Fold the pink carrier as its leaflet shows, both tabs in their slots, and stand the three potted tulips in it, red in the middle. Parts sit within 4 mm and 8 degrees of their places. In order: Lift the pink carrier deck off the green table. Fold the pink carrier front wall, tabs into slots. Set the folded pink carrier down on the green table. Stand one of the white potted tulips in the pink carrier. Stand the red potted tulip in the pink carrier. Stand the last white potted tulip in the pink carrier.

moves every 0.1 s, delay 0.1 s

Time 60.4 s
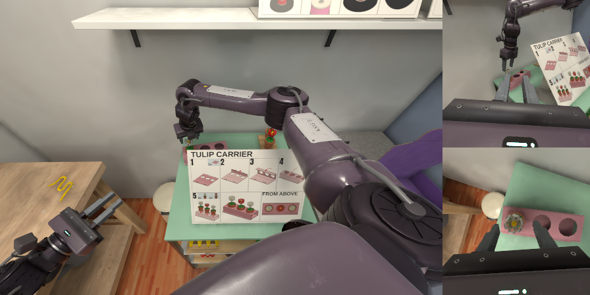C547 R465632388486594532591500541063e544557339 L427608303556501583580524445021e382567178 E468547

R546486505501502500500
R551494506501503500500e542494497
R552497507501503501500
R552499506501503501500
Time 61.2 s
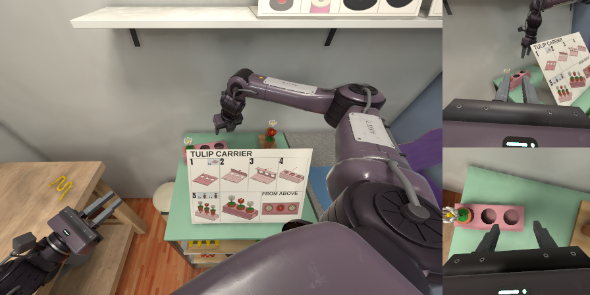C547 R508627393487592538595500532063e581554330 L427607303556501583580524445021e381567178 E468547

R552499506501503500500
R552499506502503500500
R551499505502503501500
R551498506502503501500
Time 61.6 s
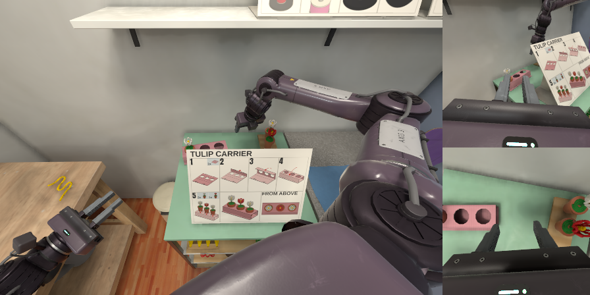C547 R531627397488591541596500528063e595554320 L427607303556501583580524445021e381567178 E468547

R551498506502502501500
R550498506502502500500
R548498506502503500500
R542498505501503501500
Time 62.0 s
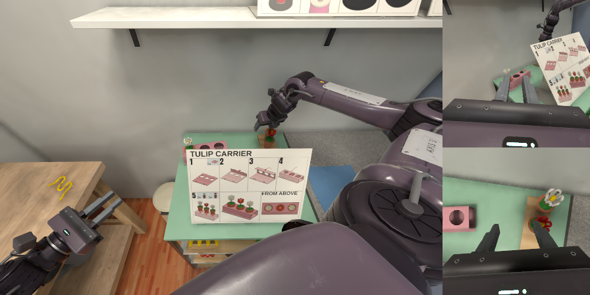C547 R553626400489589544597500524063e604553310 L427607304556501583580524445021e381567178 E468547

R534499503501502501500
R519499501501501500500
hold
hold
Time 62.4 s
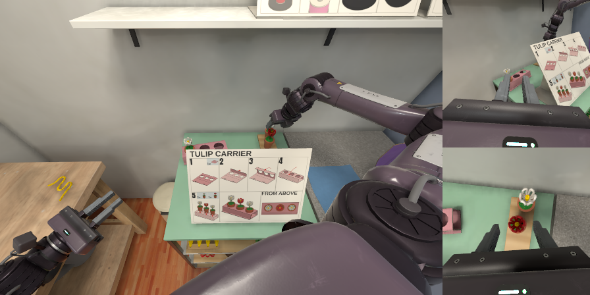C547 R562626401489589545597500523063e607552307 L427607304556501583580524445021e380567178 E468547

hold
hold
hold
R499498498
hold
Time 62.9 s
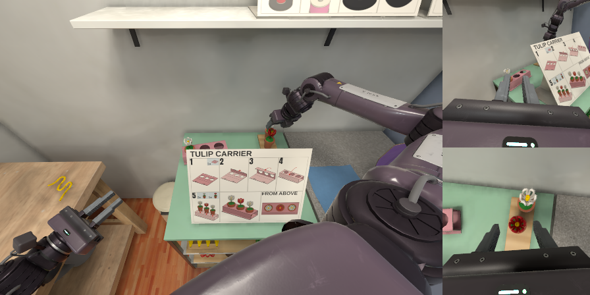C547 R562626401490589545597500522063e607552307 L427607304556501583580524445021e381567178 E468547

hold
hold
R500513499500500500511
R500527501
R499536502
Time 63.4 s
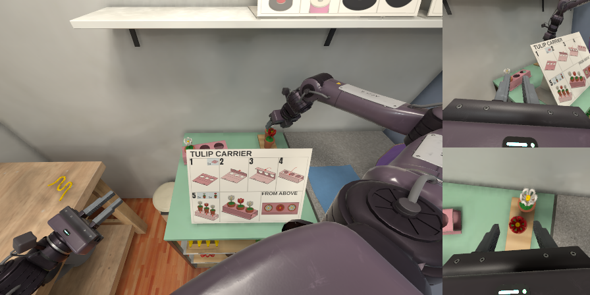C547 R562630401490589544597500522063e606553308 L427607304556501583580524445021e381567178 E468547

R499538502
R500535501e491504512
R500529501e491504511
R500520501e492505509
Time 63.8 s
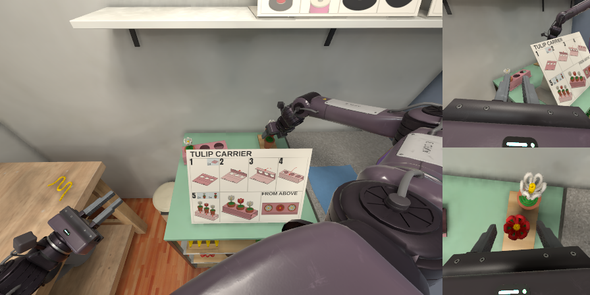C547 R562647403490589544597500522074e603555312 L427608304556501583580524445021e381567178 E468547

R500514499500500499500e494504507
R499506498
hold
R500499499
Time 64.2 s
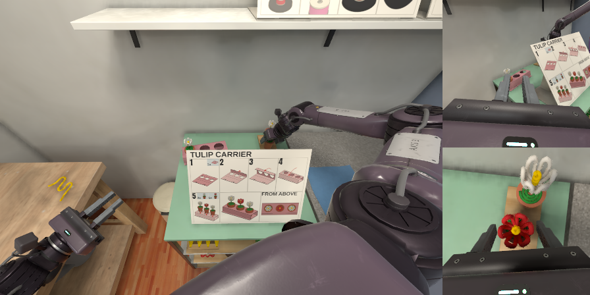C547 R562653403490589544597500522074e601556313 L427608304556501583580524445021e381567178 E468547

hold
R500499499500500500470
hold
hold
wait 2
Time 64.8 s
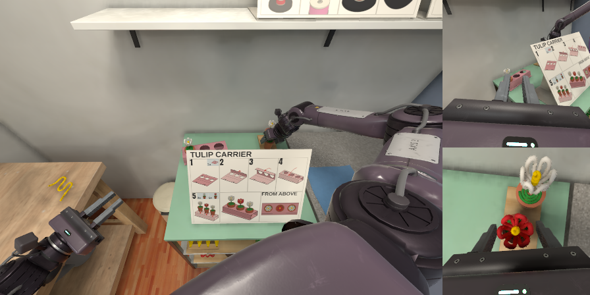C547 R562653403490589544597500522057e601556313 L427608304556501583580524445021e381567178 E468547

hold
hold
hold
R500486499
R498474498
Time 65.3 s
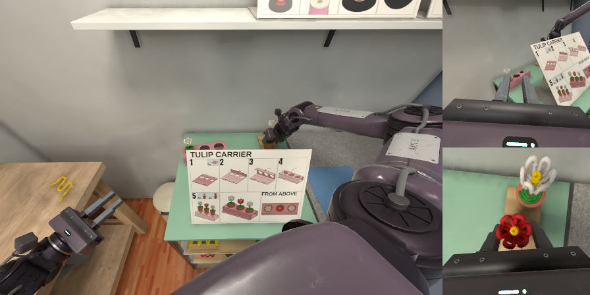C547 R561651403490589544597500522053e602556313 L427608304556501583580524445021e381567178 E468547

R490468497500498500500
R479469496500496500500
R466478495500493500500
R454489494500491500500
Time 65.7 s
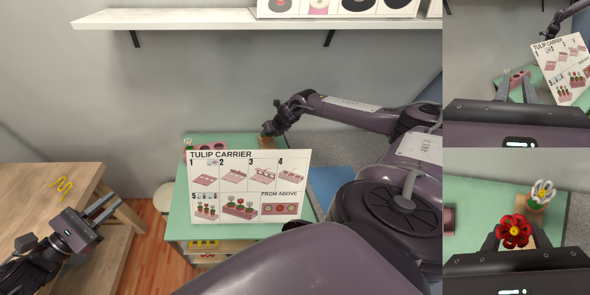C547 R553639402487589544596500528053e602554313 L427608304556501583580524445021e380567179 E468547

R448495493500490500500
R448497493500489500500
R449497492500489500500
R449497492501490501500e478502519
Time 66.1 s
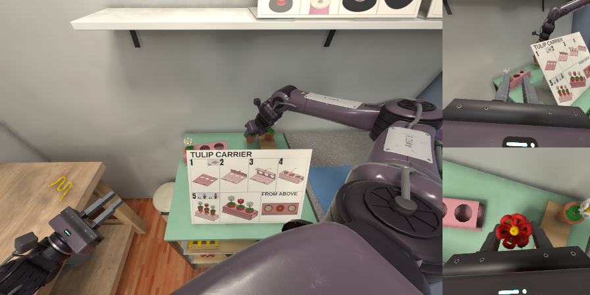C547 R530638399481589541590500544053e595556320 L427608304556501583580524445021e381567178 E468547

R449497492501490501500e476501519
R449496492500489500500
R449497492500489500500
R449497493500489500500
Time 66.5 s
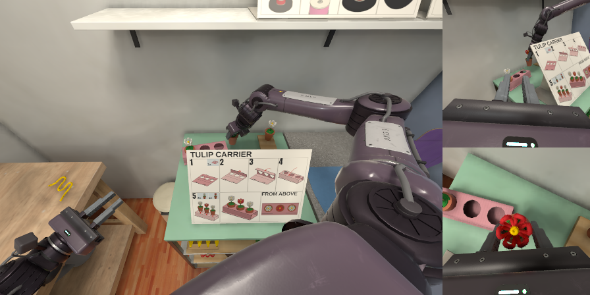C547 R507637396474589537582500557053e584557328 L427608304556501583580524446021e381567178 E468547

R450497492500490500500
R451496492501490500500
R455498493501490500500
R461500494500492501500
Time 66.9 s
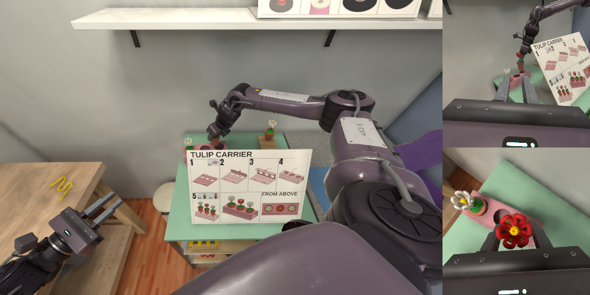C547 R486636394469589533572499570053e571559334 L427608303556501583580524445021e381567178 E468547

R474503495500495501500
R485506497500497500500e483500505
R494504498
hold
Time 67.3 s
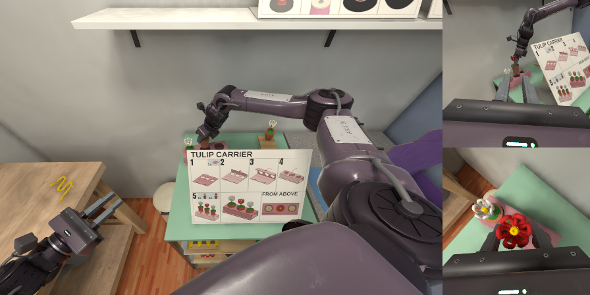C547 R478639392467589531568500573053e565559336 L427608303556501583580524445021e381567178 E468547

hold
hold
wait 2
R501500499
R502500499
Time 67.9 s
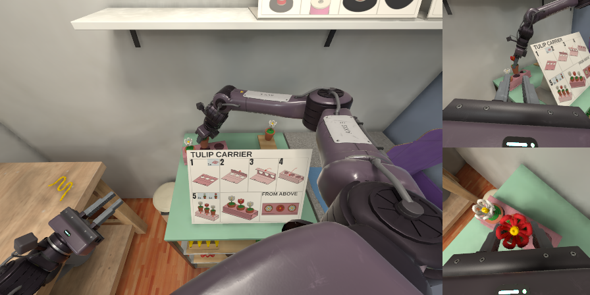C547 R478639392467589531568500573053e565559336 L427608303556501583580524445021e381567178 E468547

hold
hold
hold
R501508500
